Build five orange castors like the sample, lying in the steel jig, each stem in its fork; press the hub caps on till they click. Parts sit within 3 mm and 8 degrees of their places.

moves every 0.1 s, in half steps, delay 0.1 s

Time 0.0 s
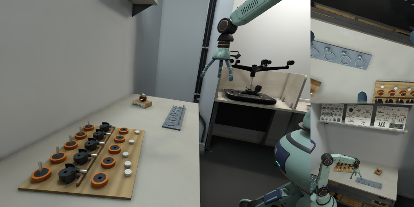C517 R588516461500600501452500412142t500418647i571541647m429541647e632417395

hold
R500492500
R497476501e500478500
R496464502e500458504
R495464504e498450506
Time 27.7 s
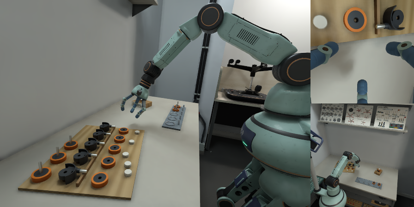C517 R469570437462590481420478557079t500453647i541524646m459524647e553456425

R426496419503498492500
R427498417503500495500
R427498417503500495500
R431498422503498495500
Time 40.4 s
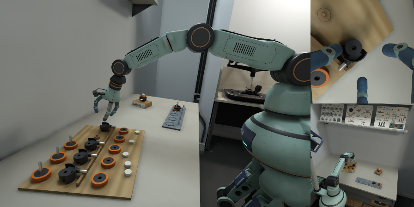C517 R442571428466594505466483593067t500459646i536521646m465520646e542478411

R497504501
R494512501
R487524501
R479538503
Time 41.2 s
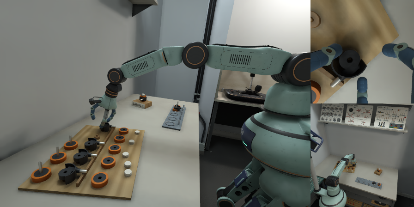C517 R437582429466594505466483593067t500459646i536521646m465520646e540496411

R500518500
hold
hold
hold
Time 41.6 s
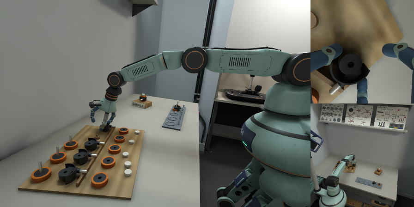C517 R437585429466594505466483593067t500459646i536521646m465520646e540498411

Rt500511500i490494500m509495500
Rt500503500i496498500m504497500
Rt500503500i497498500m503498500
Ri496498500
hold
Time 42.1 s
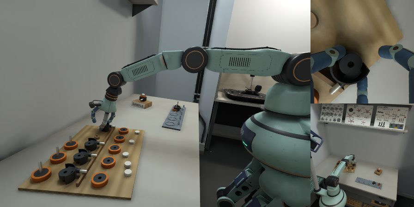C517 R437585429466594505466483593056t500463647i531518646m469518647e539498411

hold
Rt500504499i497498499m505497499
Rt500509498i491495497m512493497
Rt500514496i486491494m518490494
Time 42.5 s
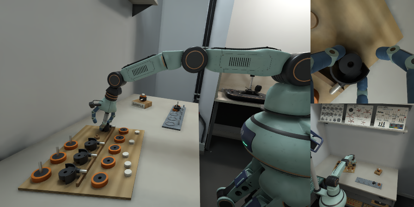C517 R437585429466594505466483593051t500465646i526515646m470518646e539498411

Rt500513496i487492495m516489494
R498492499t500515496i491494496m514487494
R497480501m512485494
R502460504i498499500m511484494
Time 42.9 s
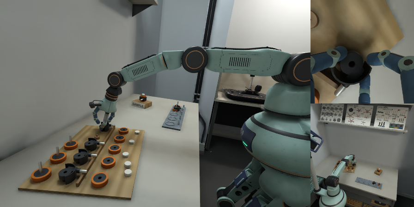C517 R437584428466594505466483593036t500467646i512507640m476519646e540496411

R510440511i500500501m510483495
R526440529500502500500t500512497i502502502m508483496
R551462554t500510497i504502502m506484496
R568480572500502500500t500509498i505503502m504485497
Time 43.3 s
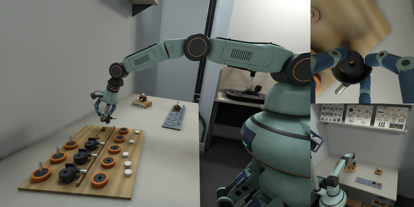C517 R440573432466594506467482593036t500467646i512507641m476520646e541484413

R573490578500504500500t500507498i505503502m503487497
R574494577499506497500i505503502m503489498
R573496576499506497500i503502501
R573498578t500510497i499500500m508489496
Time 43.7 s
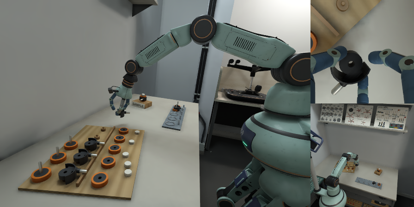C517 R457570450466594507470483594041t500468646i518510644m473515647e549464423

R573500578501504498500t500499501i508505503m500504501
R572498577501506498500
R570496576500506500500i507504502
R552498555m498502501
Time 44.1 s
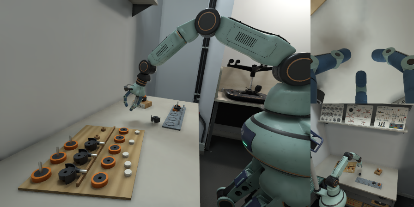C517 R471570465466594508473482595039t500471646i523513646m476513646e554459430

R523500524
hold
hold
R507498497504492500500t500510500i491495500m509494500
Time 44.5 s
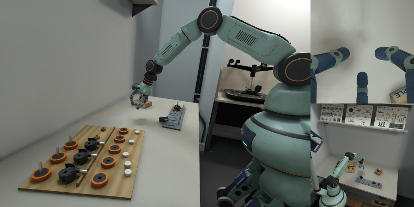C517 R478570472466594508474482595044t500470646i526515646m474515647e558456434

R515496495511482502500t500502500i497498499m504498499
R519494493513478501500t500507498i491495497m510494496
R520496491513476501500t500505500i496498500m505497500
R522494492516472501500t500504501i498499501m502499501
